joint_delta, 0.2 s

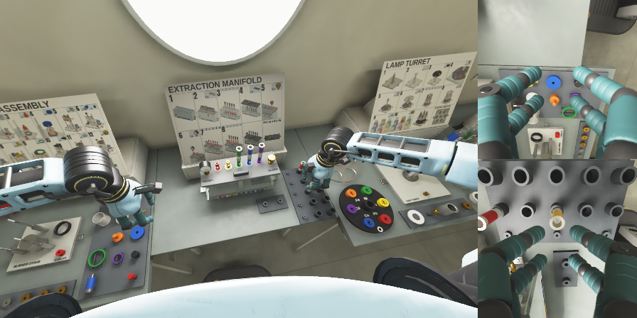R joints 76 65 -105 105 -104 65 39, 419 -303 117, 0 0 -100, -100 -9 0, 25, tips 18 -20 131, 19 21 131, -19 21 131, -19 -20 131. L joints 105 75 -124 139 -102 75 -108, 317 243 220, 0 0 -100, -99 -12 0, 32, tips 19 24 131, 19 -24 131, -19 -24 131, -19 23 131. Torso joints 829. Base. Head -5 55. Camera 125 -7 718, 57 -5 -82, -9 -100 0

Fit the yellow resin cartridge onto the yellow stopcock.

R481483494478490478502501t500500500i500500500m500500500r500500500 L500500500500500500500499t500500500i500500500m500500500r500500500 B500500500 E499500
